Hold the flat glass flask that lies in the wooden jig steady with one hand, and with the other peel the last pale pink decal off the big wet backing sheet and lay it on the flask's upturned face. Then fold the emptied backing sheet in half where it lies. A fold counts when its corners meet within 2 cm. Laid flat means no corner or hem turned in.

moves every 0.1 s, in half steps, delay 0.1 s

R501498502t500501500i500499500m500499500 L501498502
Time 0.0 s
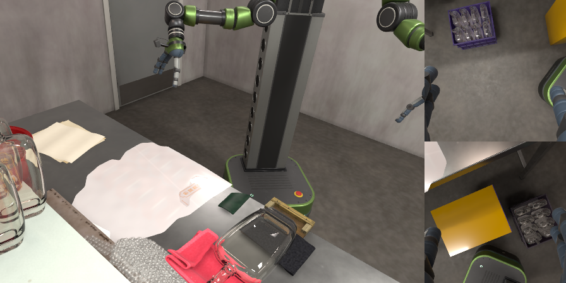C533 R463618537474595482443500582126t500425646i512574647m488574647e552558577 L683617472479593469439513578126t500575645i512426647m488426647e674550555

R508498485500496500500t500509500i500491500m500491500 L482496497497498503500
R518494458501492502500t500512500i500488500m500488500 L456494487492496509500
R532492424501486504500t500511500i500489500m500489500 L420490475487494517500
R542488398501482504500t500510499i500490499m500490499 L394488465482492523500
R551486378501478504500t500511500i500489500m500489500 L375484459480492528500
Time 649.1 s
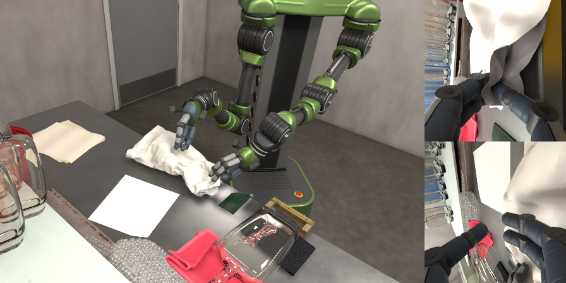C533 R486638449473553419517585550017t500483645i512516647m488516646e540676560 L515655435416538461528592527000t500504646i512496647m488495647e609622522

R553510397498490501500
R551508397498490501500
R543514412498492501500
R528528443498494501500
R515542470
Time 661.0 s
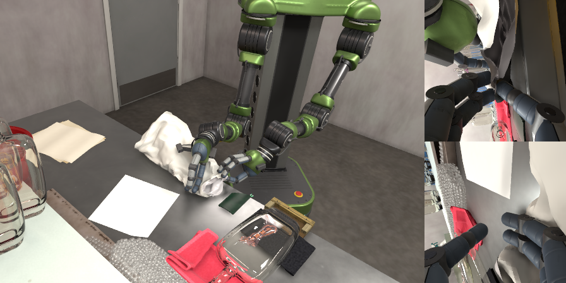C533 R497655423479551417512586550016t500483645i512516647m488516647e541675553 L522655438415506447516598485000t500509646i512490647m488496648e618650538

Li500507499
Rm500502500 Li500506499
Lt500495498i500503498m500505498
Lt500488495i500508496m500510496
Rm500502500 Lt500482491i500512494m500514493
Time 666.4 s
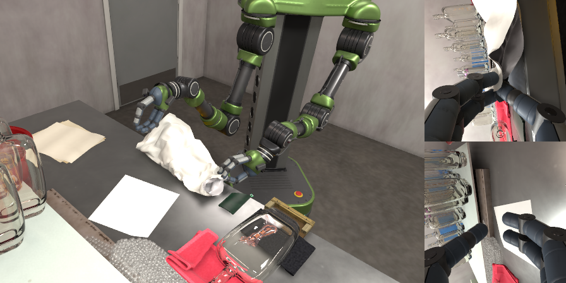C533 R452628459451552429529586542017t500483645i512517647m488516647e528672552 L522655438415506447516598485000t500509645i512496646m488498647e619650538

R494540508
R499540504
R501540502
R503540501
R503540501
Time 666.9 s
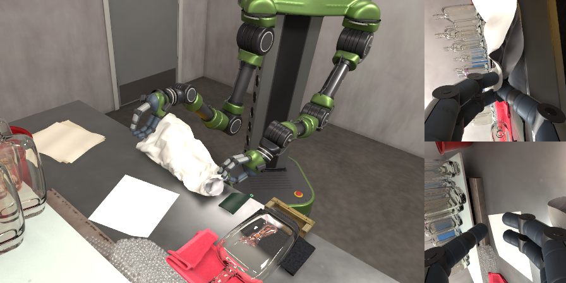C533 R450635461450552430530586542017t500483645i512517647m488516647e531674557 L522655438415506447516598485000t500509645i512496646m488498647e619650538

R503538501
R501528502
hold
R501504502
hold
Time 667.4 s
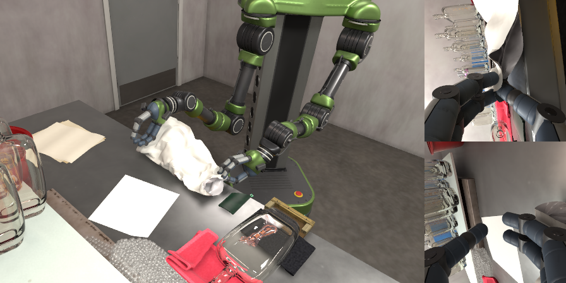C533 R450642461450552430530586542017t500483645i512517647m488516647e534675560 L522655438415506447516598485000t500509645i512496646m488498647e618650538

hold
hold
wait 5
R508494498498502501500
R515492493
R520490491497502503500
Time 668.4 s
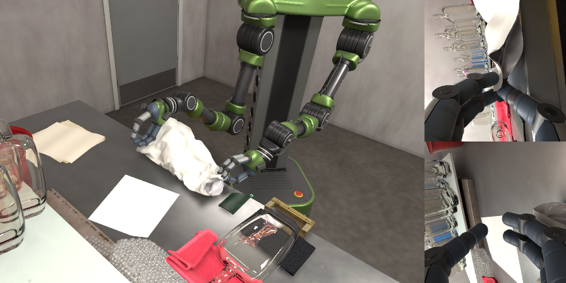C533 R450642461450551430531586541017t500483645i512517647m488516647e534675560 L522655438415506447516598485000t500509645i512496646m488498647e618650538

R520490491497502503500
R516502493
R510514497
R506526500
R505528503498500501500
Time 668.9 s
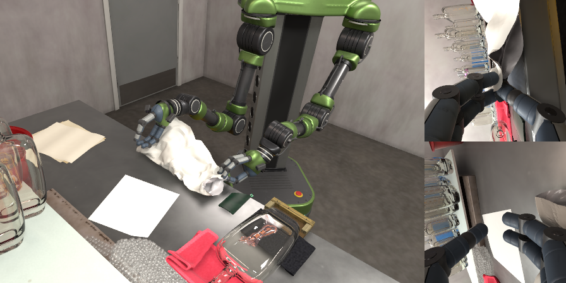C533 R453643459448550430530587540017t500483645i512517647m488516647e535676560 L522655438415506447516598485000t500509645i512496646m488498647e618650538

R505530503
R503532503
R503532501499502503500i500499499
R503530501
R503522501
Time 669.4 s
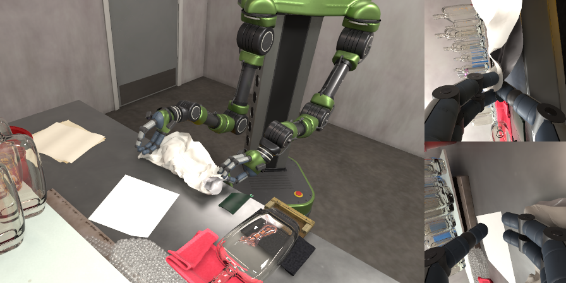C533 R453649459448549430529587539016t500483645i512516647m488516647e538676563 L522655438415506447516598485000t500509645i512496646m488498647e618650538

hold
Ri500502501
hold
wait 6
R501502502i500501500
R498506501
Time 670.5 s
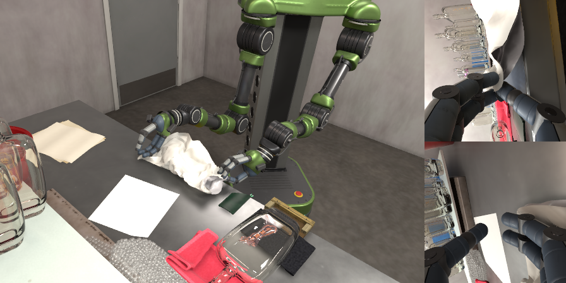C533 R453652459447549430529587539016t500483645i512516647m488515646e539677564 L522655438415506447516598485000t500509645i512496646m488498647e618650538

R497510499501498497500
R496512499
R496514499503500497500
R496516499
R497516499m500503501
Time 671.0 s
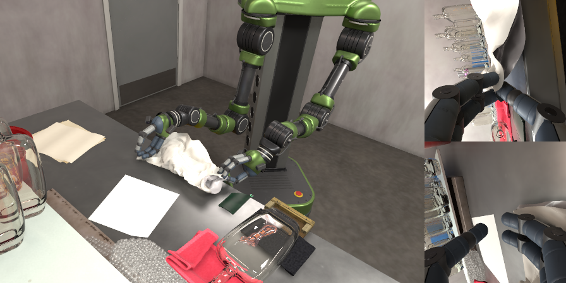C533 R453654459448550430530587540015t500483645i512516646m488514646e539677564 L522655438415506447516598485000t500509645i512496646m488498647e618650538

R497516497502500499500i500502501
R497514499i500503501m500504501
Ri500504501m500505501
hold
Ri500505501
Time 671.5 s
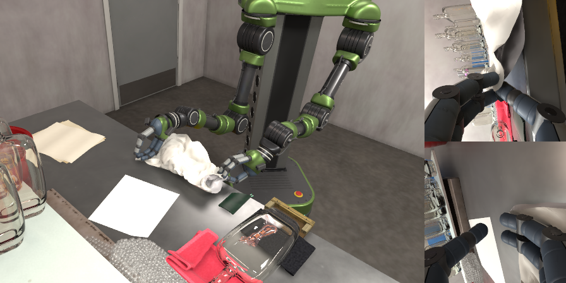C533 R452656459448551431531586541014t500483645i512514646m488514646e539677564 L522655438415506447516598485000t500509645i512496646m488498647e618650538

R500506500m500506502
Ri500506502
Rm500506502
Ri500506502m500506502
Ri500506501m500506501
Rm500506501
Ri500506501m500506501
hold
Rm500506501
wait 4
Ri500506501
hold
R503502501
R503492501
R503480501
R503468501
R506454498500498500500i500503501m500503501
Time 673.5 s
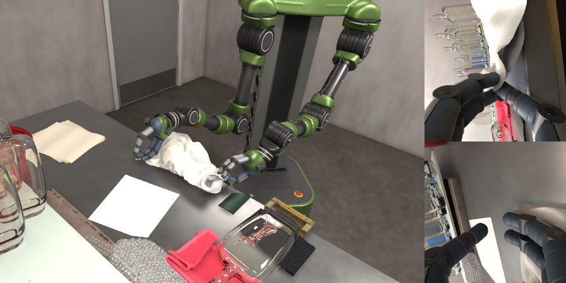C533 R452655459448551431531586541019t500483645i512518647m488518647e538677563 L522655438415506447516598485000t500508645i512497646m488498647e618650538

R515438493500496500500i500498500m500498500
R524424484500494500500i500496499m500496499
R531416479500492500500i500495499m500495499
R536420476500490500500
R548442467500486500500
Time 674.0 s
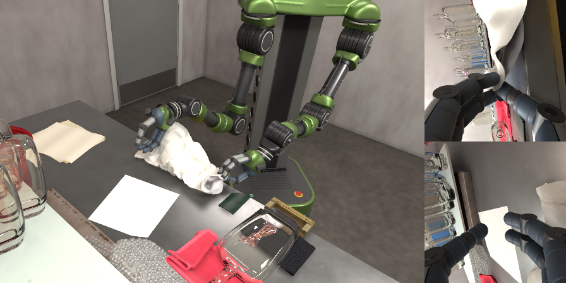C533 R455643456450552430530586542018t500483645i512518647m488518647e535675559 L522655438415506447516598485000t500508645i512497646m488498647e618650538

R562466457500482500500
R570486450500480500500
R573492447498480501500
R575494446498480501500
R568496450498480501500
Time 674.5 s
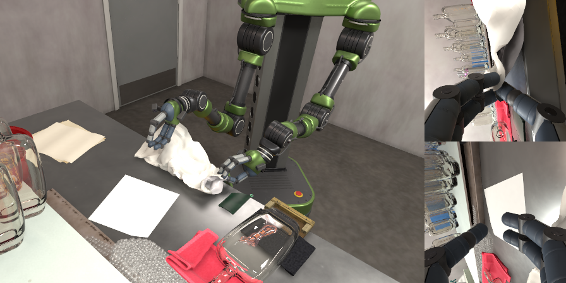C533 R466636448458552425525586545016t500483645i512516647m488516647e534674554 L522655438415506447516598485000t500508645i512497646m488498647e618650538

R548496467500486500500
hold
hold
hold
hold
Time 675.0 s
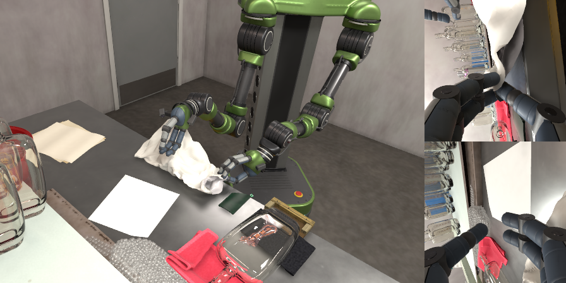C533 R475636441465551422521586547016t500483645i512516647m488516647e535673552 L522655438415506447516598485000t500508645i512497646m488498647e618650538

R501514502498500501500
R503530503
R504544505496500501500
R504546505
R504542505
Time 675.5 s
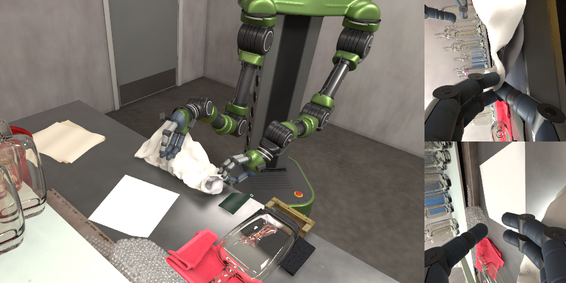C533 R475640441465550421521586546016t500483645i512516647m488516647e536674554 L522655438415506447516598485000t500508645i512497646m488498647e618650538

R501534504
R501528502
R500526500
R500526500m500502500
R500526500
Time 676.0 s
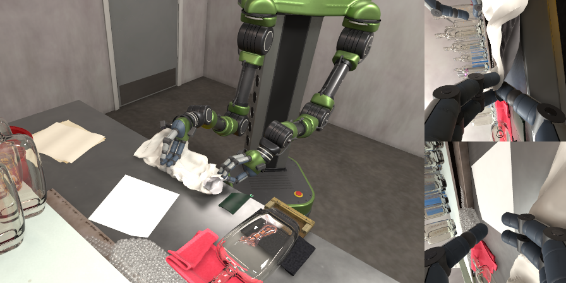C533 R475647441465550421521587545015t500483645i512516647m488514646e539676558 L522655438415506447516598485000t500508645i512497646m488498647e618650538

R500526500m500504501
R500524500
R500526500m500504501
R500528500m500505502
R500528500i500501500m500507502
